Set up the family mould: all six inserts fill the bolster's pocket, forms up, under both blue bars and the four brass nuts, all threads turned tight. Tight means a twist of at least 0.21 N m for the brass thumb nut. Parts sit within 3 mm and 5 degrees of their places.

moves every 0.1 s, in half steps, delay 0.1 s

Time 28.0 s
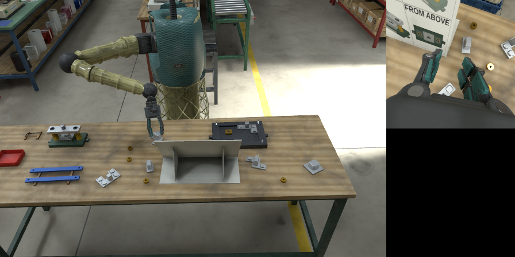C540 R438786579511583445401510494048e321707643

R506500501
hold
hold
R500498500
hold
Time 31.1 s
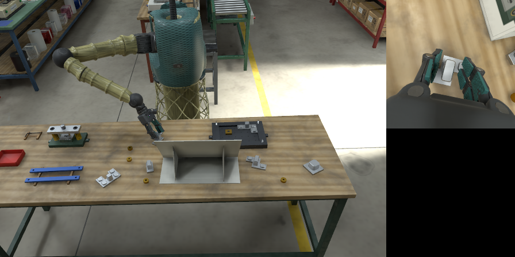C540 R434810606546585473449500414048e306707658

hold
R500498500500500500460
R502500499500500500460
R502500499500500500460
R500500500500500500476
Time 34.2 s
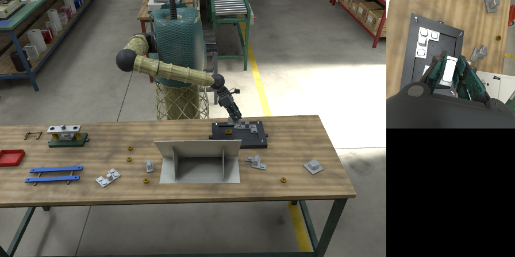C540 R554780603548586481490484402024e412694613

R588556496519486492500
R560574497511492495500
R528574496504496495500
R508562497
R498536497
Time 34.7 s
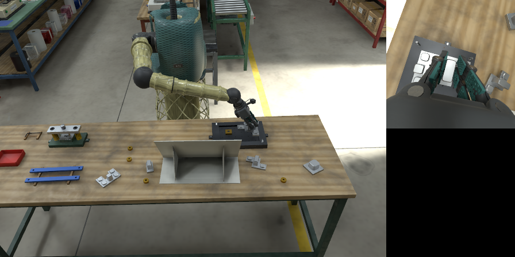C540 R576797602553585501501500400024e428719610

R496512498
hold
R497498499
hold
hold
hold
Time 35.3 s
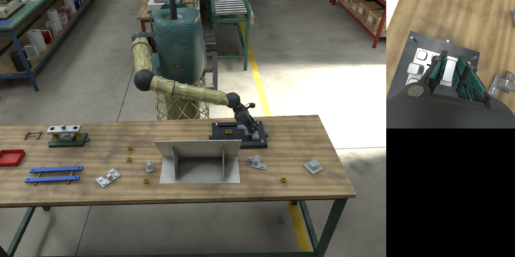C540 R576801602554584500500500400024e428720610

R499498498
hold
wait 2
R499498503
R502502503
R503506505
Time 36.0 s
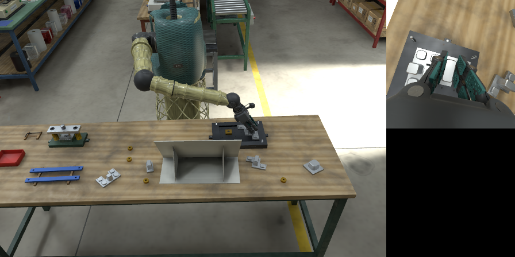C540 R575801602554584500500500400024e428720610

R502508503
R501508502
R500510500
R498510501
R501508502
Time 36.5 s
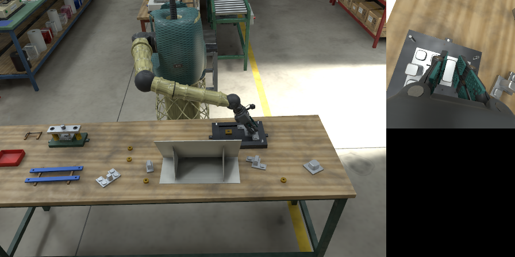C540 R576803602554584500500500400024e429722610

R504506502
R502506503
R502506503501500502500
hold
hold
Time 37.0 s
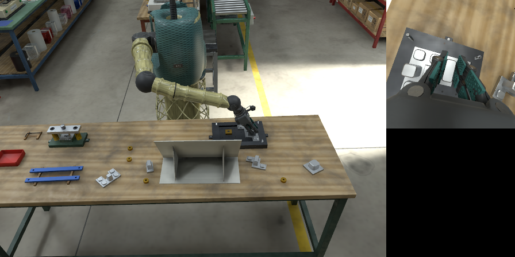C540 R577806602553585500500500400024e430723611

R499500503500500500510
hold
hold
hold
hold
hold
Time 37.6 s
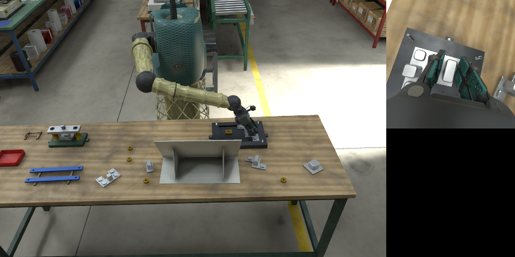C540 R577806603553585500500500400034e430723611

R501476502
R496450500500502500500
R466434498498508504500
R433434496497514507514
R404444491491522508500
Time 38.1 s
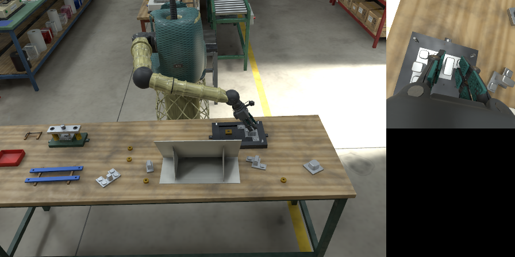C540 R570794602551586496495499400035e423712610

R386462490487526509500
R376470489481530508500e419404514
R374476489478534507500e423420517
R373480487479536504500e423442517
R374484486481538500500
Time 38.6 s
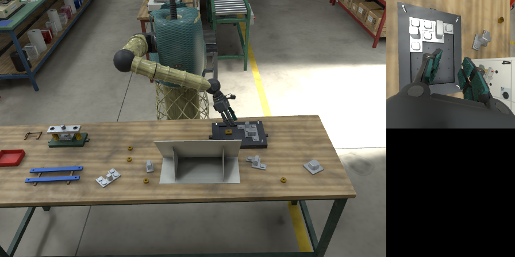C540 R537786599542585468467481407048e402689614

R375486483489538498500
R374488482497540495500
R374490482505540492500
R374492479508542490500e385512522
R374494474510544489500e386518526
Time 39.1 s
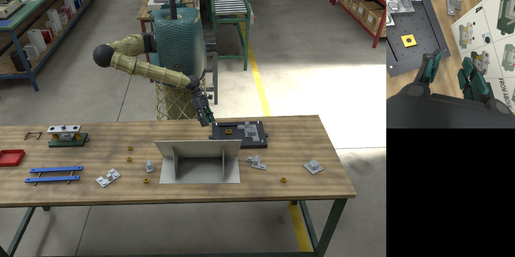C540 R507782595533582453438481424048e380686618

R374496472511546488500e389516531
R375498469510548486500e390520536
R377500465509548485500
R378502460509550485500
R380500454508550483500
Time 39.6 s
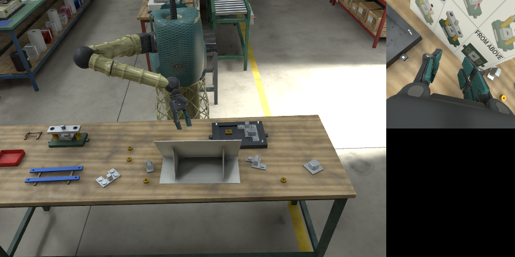C540 R474781587523582448410497456048e350692627

R384502449506550484500
R383504445506550484500e418532546
R388506441504546483500
R390506438502544484500
R391508435501544487500
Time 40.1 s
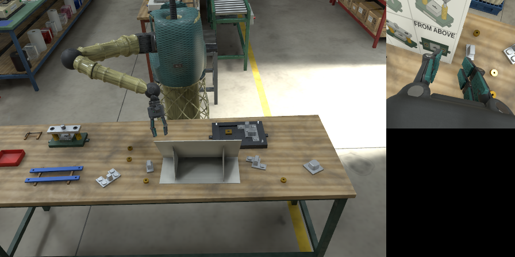C540 R443782572513582445401514499048e327699640

R394508433502542489500
R398510430503540493500
R397512429504540502500e488514508
R399514429506538513500
R400516427508538519500
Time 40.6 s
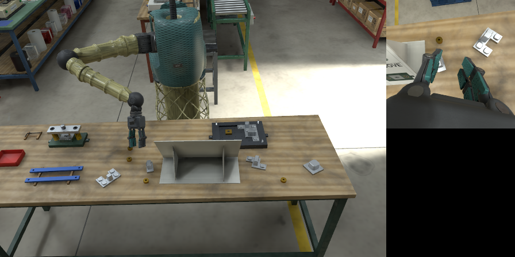C540 R414785554496584446409519536048e317704647

R402518425507536522500
R403520427504534524500
R406528428500530522500
R413534432498526518500
R437538450496518512500
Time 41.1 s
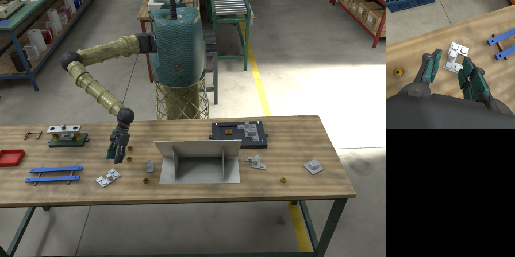C540 R384793532463582456424501565048e326705639

R463536469494510509500
R484522486
R499506498498500501500
hold
hold
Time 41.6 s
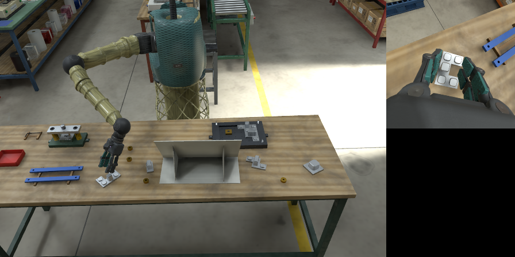C540 R379798528458580456427500569048e328708637

hold
hold
R504498500
R506498501e501510497
Re498506501
hold
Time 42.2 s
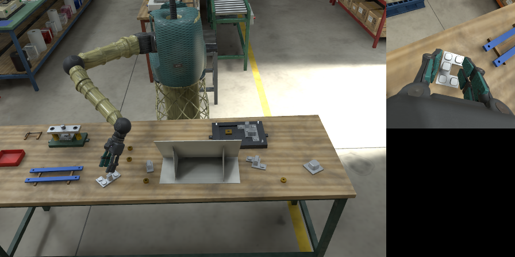C540 R380798528458580456427500569048e328709637

hold
hold
R495514489
R487532480
R488544482498502501500
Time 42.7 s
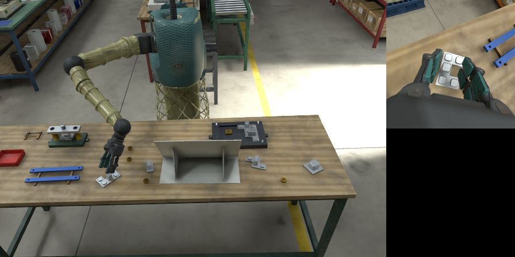C540 R379800527458580456427500569048e328709637

R493544490
R498536497
R500526500
R501514502
hold
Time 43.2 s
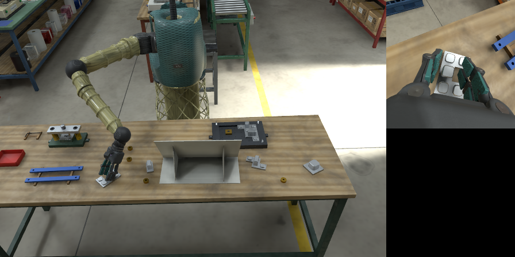C540 R377810525458579456428500569048e330714634

hold
R501498502500500500460
R501498502500500500460
R502500499500500500460
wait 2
R501498502
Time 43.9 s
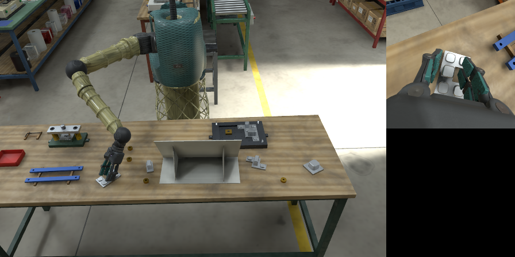C540 R377810524458579456428500569047e331714634

R501498502500500500468
hold
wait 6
R498496501
hold
hold
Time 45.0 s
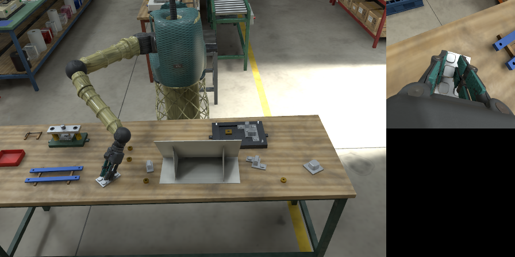C540 R377810524458579456428500569026e330714634

hold
R503470501
R506442506500498500500
R524420525503492498500
R546418549507484493500
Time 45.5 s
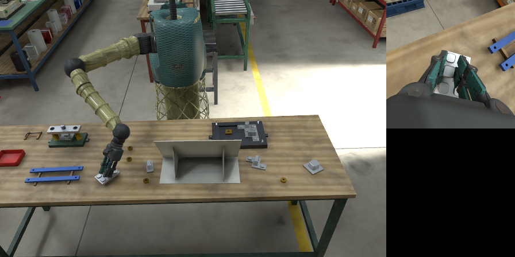C540 R379800526459580455426500567026e328709637

R570426567506476487500
R582444583502470482500e453486542
R589458590500466481500
R590466592497464481500
R595470591495460484500
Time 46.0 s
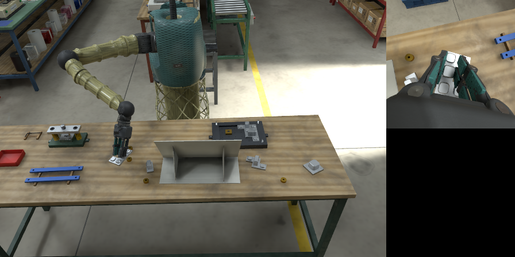C540 R397787545482584449413510548026e318704646

R595472591493458490500
R598478592496458498500
R599480593498458504500
R601482590500456512500e519482485
R601484590501454516500
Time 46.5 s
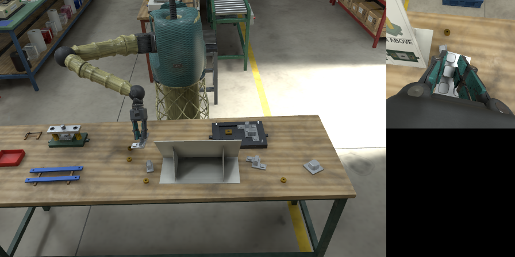C540 R422780569505582443402514512026e313702652

R604486587500452519500
R608486585499450520500
R609490580499448520500
R612492577497444521500e572466453
R615494571494442520500
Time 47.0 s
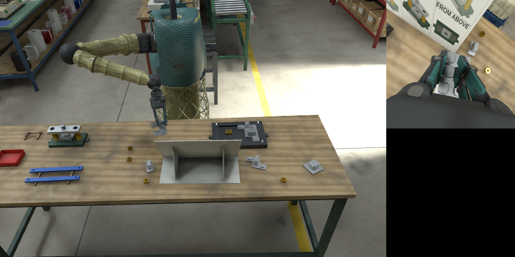C540 R450777591515583447406496467026e326693642

R618496564493442519500
R622498559495444518500
R623500554494446516500
R625502545494448513500e607478455
R627504542497450509500e606488458
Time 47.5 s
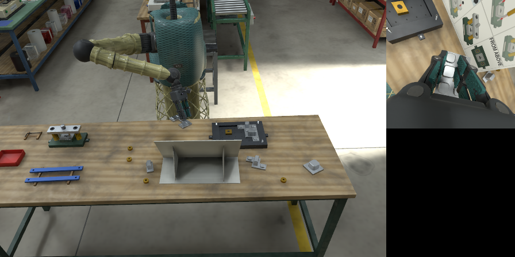C540 R485777608528584454441477423026e357682627

R628506539505452504500e596498464
R628510536515452497500
R629514531521452489500
R629516526524456482500
R628522524522460479500
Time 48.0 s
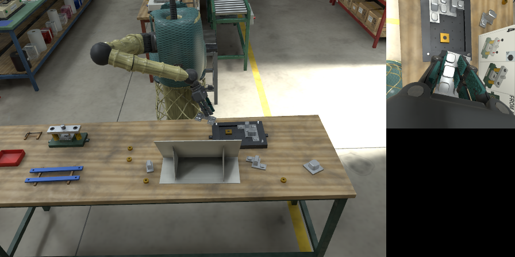C540 R516780617545587478475488404026e377684619

R623530520516466477500e564582466
R602550517509474480500e559590469
R574566512503482486500
R539570506499490491500
R513562501
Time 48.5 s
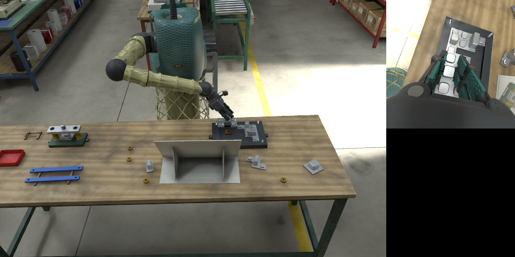C540 R543793622560580500500500400026e394704611

R500534500
R497510499
hold
hold
hold
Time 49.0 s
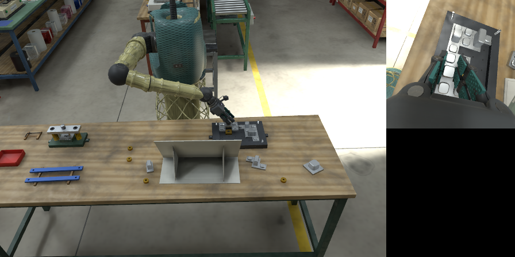C540 R543800622561579500500500400026e396710610

hold
R498500501
R497500499
hold
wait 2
R502500499
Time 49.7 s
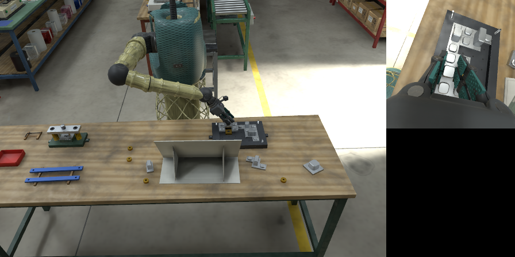C540 R543800621561579500500500400026e396710610

R502504499501500502500
R502506499
R500508500
R500510500
R498510501
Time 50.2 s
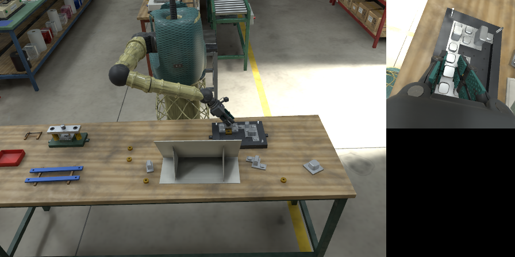C540 R543802621560580501500501400026e397711610

R498508501
R498510504
R498508504
R498506504
R498504504
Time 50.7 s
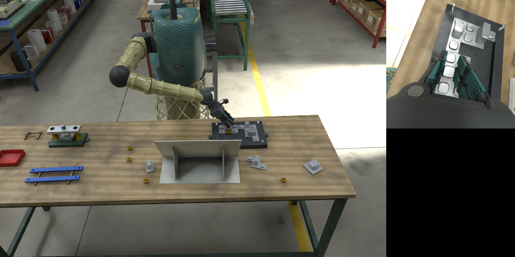C540 R543805621561579500500500400026e397712610

hold
hold
R498498501500500500500
hold
hold
hold
R500498500
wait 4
R500500500500500500510
hold
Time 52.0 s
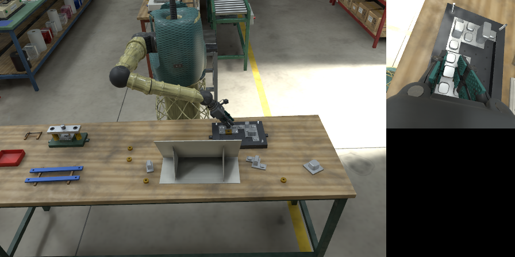C540 R543805621561579500500500400026e397713610

hold
hold
hold
hold
R499474503
R494446502499504503500
